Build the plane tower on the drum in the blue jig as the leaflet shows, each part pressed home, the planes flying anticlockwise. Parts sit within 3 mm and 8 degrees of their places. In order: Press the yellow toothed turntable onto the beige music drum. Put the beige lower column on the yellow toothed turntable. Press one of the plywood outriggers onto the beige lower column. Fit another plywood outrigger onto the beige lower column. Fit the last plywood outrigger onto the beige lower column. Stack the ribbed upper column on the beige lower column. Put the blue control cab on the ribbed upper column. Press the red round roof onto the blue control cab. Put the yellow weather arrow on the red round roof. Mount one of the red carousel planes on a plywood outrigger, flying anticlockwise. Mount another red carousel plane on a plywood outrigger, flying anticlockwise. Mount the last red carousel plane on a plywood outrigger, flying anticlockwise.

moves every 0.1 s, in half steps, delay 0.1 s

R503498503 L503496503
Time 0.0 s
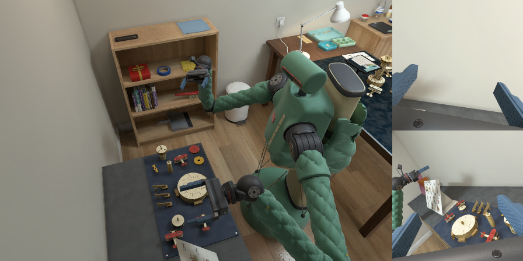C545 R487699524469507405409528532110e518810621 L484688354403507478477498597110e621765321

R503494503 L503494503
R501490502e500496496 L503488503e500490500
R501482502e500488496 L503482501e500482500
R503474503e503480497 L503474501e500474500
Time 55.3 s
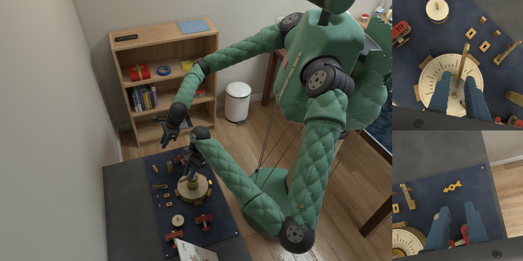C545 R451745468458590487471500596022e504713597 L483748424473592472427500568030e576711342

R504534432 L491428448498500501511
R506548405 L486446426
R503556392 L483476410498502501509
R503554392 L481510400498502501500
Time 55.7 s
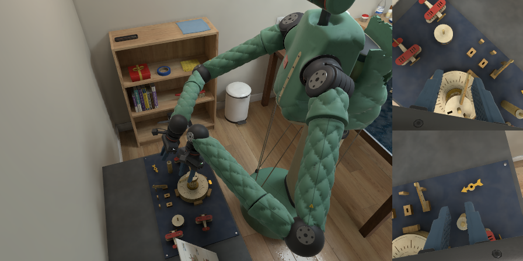C545 R451753452458590487471500596022e503716584 L480737412473592471427500568050e578702336

R503550398 L477532391499502503510
R501536425 L478546393499500503500
R503524452 L477550391497500503507
R502510478 L479548401
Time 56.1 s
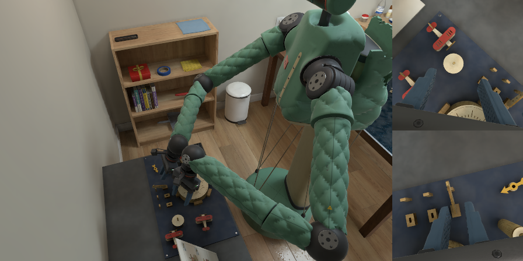C545 R451763433458590488471500596022e505718564 L475744389472591471428500569068e589692329

L483540412496502501500
L487528432
L491520454
L496508478
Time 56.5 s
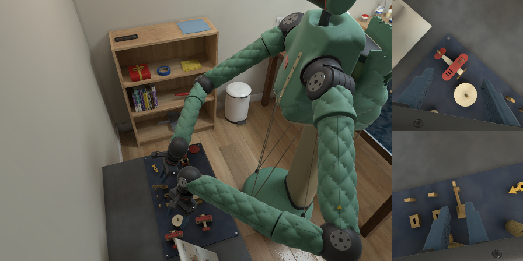C545 R451764431458590487471500596022e506719561 L471753372471591469428501569068e595687326

L499500492501500502503
L503496501
L503496503
hold
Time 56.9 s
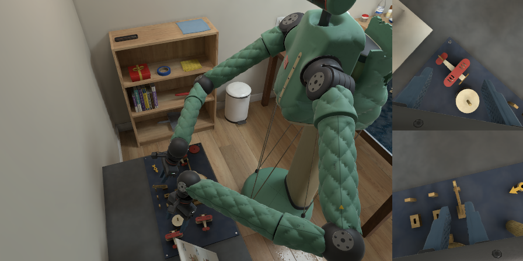C545 R451764431458590487471500596022e506719561 L471754370470591470428500570071e596686325

hold
R501508502
R503522501
R503540503
R503550503
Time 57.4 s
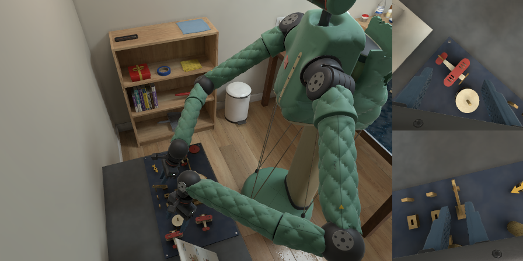C545 R451767431458590487471500596022e506719561 L471754370470591470428500570071e596686325

R503550501
R503542501
R503526501
R503512501
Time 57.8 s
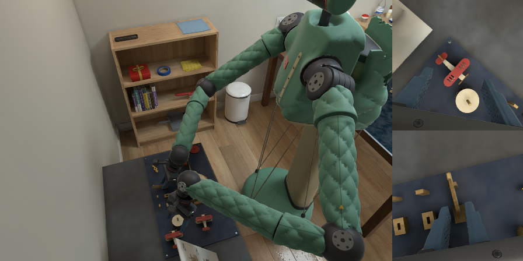C545 R451778431458590487471500596022e509723560 L471754370470591470428500570071e596686325

R501502502
hold
hold
R503496501500500500478
hold
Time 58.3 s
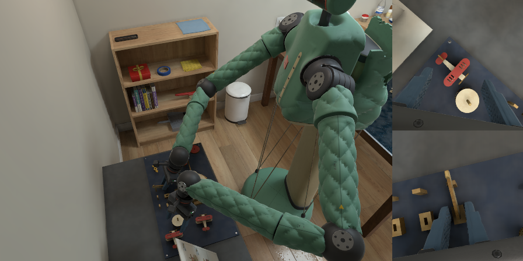C545 R451779431458590487471500596022e509724560 L471754370470591470428500570071e596686325

hold
hold
hold
hold
R501488502
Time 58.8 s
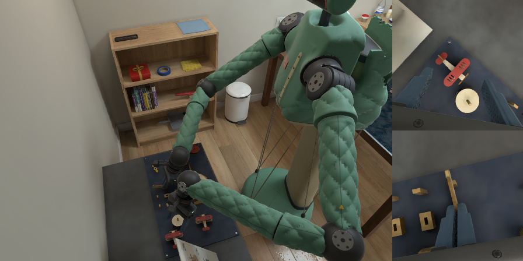C545 R451779431458590487471500596003e509724560 L471754370470591470428500570071e596686325

R503480501500498500500
R505462502500496500500
R507442502500492500500
R513416499500482500500
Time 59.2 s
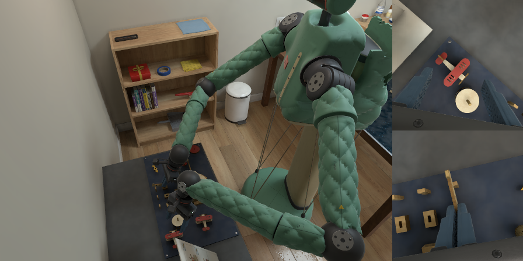C545 R451774431458590486469500595003e508723561 L471754370470591470428500570071e596686325

R518398497500468500500
R525382497500454500500
R532380494500446500500
R536394493500438500500
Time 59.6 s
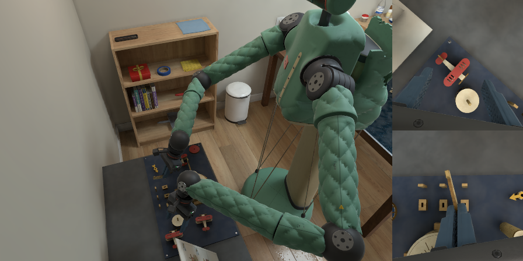C545 R455753430463590476446500584003e503714566 L471754370470591470428500570071e596686325

R538424494499436498500
R540454493499432498500
R541478495499432498500
R543492494500430500500
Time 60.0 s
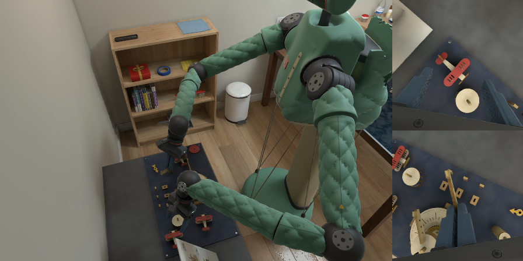C545 R463740428477590463414500551003e497705572 L471754370470591470428500570071e596686325

R544496496500432500500
R542498499500430500500
R542496499499430498500
R542496499499430498500
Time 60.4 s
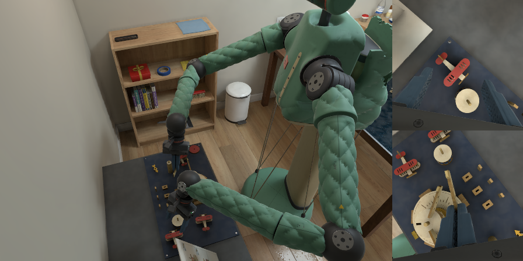C545 R471740427497590456400499505003e496701575 L471754370470591470428500570071e596686325

R542496499500432500500e501500474
R541498501500432500500
R544498502500430500500
R542496503500430500500
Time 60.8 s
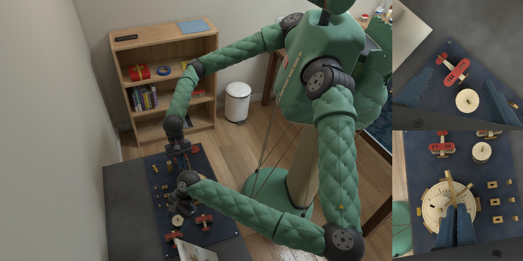C545 R479740427518590460410499457003e495700573 L471754370470591470428500570071e596686325

R542496503500430500500
R543496505502432499500
R541496506502434499500
R538502505500436500500
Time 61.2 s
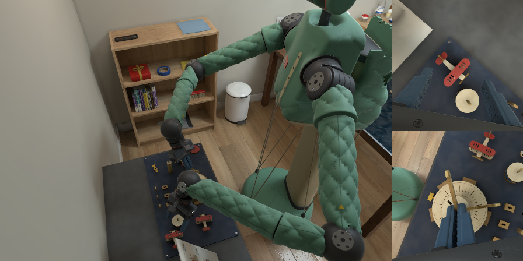C545 R487739427535590474440500420003e495697567 L471754370470591470428500570071e596686325

R532512505500442500500
R526524505500456500500
R515532505500472500500
R510532503500484500500
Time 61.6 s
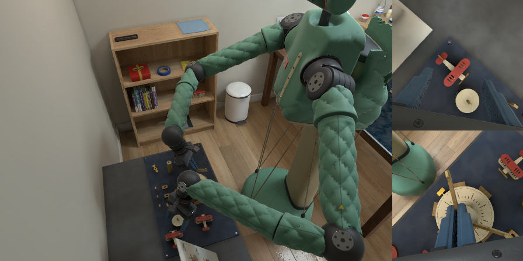C545 R493743428542590488473500404003e495696560 L471754370470591470428500570071e596686325

R503524503
R501512504
hold
hold
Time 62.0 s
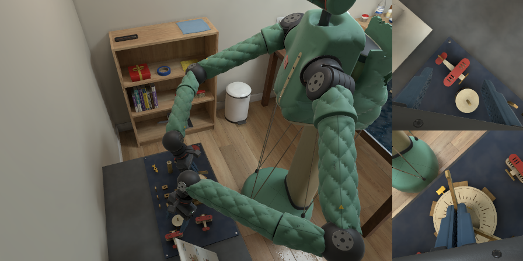C545 R493748428543590490477500403003e496698558 L471754370470591470428500570071e596686325

hold
R503500501
R504502500
R504506500
R503506501
R501506504
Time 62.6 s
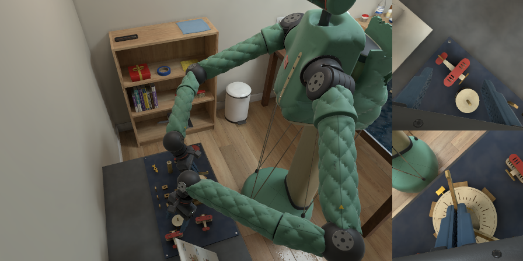C545 R494749428543590490477500403003e496698558 L471754370470591470428500570071e596686325

R503506503
R503506501
R503506501
hold
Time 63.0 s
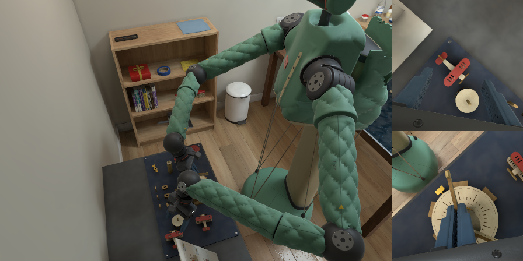C545 R494751428543590490477500403003e496699558 L471754370470591470428500570071e596686325

hold
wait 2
R501500502
R501502502
R503506501
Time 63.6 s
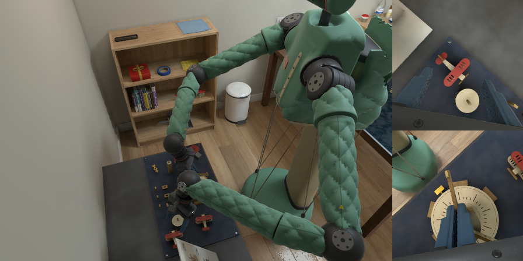C545 R494752428543590490477500403003e496699558 L471754370470591470428500570071e596686325

R503506501
R503510503
R503514503
R503518501
